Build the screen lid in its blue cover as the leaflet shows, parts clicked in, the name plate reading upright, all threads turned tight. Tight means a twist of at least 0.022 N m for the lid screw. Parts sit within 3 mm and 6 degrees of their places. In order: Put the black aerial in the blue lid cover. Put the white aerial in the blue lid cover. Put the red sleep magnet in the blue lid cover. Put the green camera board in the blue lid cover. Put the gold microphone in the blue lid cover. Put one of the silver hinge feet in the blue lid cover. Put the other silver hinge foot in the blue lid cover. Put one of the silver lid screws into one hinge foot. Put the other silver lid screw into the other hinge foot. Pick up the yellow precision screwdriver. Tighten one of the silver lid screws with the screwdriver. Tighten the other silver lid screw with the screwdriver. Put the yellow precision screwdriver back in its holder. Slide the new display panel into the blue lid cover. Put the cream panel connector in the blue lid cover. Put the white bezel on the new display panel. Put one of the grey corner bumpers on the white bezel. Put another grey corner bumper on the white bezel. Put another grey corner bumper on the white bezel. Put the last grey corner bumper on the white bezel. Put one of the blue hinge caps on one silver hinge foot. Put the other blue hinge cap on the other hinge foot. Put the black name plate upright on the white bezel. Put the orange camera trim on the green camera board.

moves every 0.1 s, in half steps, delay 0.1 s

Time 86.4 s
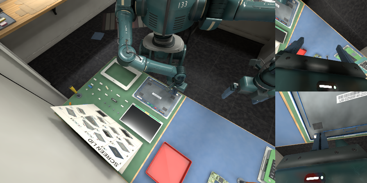C561 R557698353507600495419509559004e482617363 L604631310499600501597501477110e653575367

hold
hold
R500500500500500500510
R500500500500500500506
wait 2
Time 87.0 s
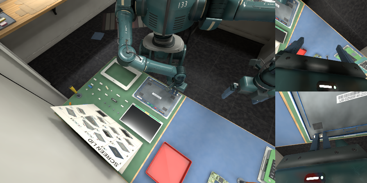C561 R556698353507600495419509559009e482617363 L604631310499600501597501477110e653575367

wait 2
R500492500 L500492500
R494482500 L500484500
R466478501500502500500
R434478505502504500500
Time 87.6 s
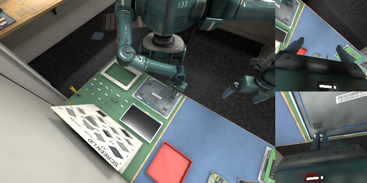C561 R556696353507600495419509559009e481616363 L604629310499600501597501477110e653575367

R404486506502508500500
R388494507502510502505 L500502500
R382498510502512502500 Le498492500
R382500510502512502500 L500502500
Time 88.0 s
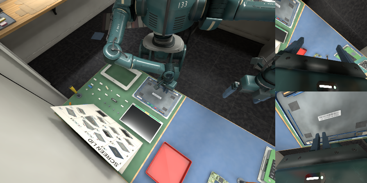C561 R537693354507600496423508563010e463612364 L604629310499600501597501477110e653575367

R382500510502512502500e401476536 L500502500
R380500510502512502500e405474544
R384498508502512502500e408476552 L500502500
R380500508502512502500e413476559
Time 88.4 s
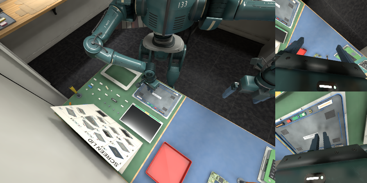C561 R512692356506600496429507570014e441608372 L604629310499600501597501477110e653574367

R382500510504512502500 L500502500
R382498510504512502500 L500502500
R382500510502512502500
R382500510502512502500
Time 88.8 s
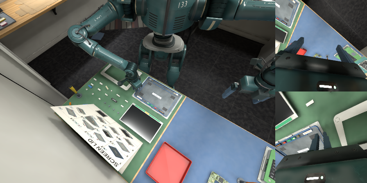C561 R486692358505600498435505576014e422603386 L604630310499600501597501477110e653574367

R384498510502512502500e450480576 L500502500
R382498508500512502500e458480576
R382500508500512504500e464480573 L500502500
R382500510502512502500
